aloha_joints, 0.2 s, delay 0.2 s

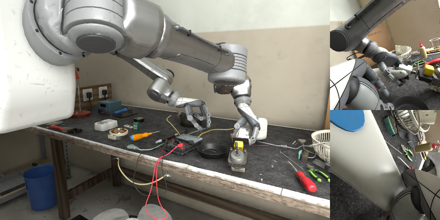R joints 70 34 -77 47 82 -106 105, 681 -331 58, -50 33 -80, -8 -94 -34, 3, tips 18 43 130, 25 66 133, 6 59 131, -11 65 128. L joints 94 17 -114 66 -115 -10 -116, 651 -200 112, -1 -47 -88, -60 71 -37, 5, tips 16 -36 134, 17 -67 136, 7 -47 80, -11 -44 71. Torso joints 675. Camera -220 -582 389, 82 53 -22, 54 -84 -1
[1.643, 0.303, -1.994, 1.153, -2.013, -0.170, -2.025, 0.05, 0.016, -0.036, 0.134, 0.017, -0.067, 0.136, 0.007, -0.047, 0.080, -0.011, -0.044, 0.071, 1.214, 0.597, -1.346, 0.828, 1.434, -1.842, 1.841, 0.02, 0.018, 0.043, 0.130, 0.025, 0.066, 0.133, 0.006, 0.059, 0.131, -0.011, 0.065, 0.128, 0.675]

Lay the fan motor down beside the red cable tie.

[1.645, 0.299, -2.000, 1.147, -2.015, -0.175, -2.017, 0.05, 0.016, -0.035, 0.134, 0.017, -0.068, 0.136, 0.007, -0.047, 0.080, -0.011, -0.044, 0.071, 1.234, 0.504, -1.377, 0.642, 1.421, -1.852, 1.746, 0.00, 0.009, 0.066, 0.119, 0.024, 0.056, 0.130, 0.006, 0.056, 0.130, -0.011, 0.059, 0.126, 0.675]
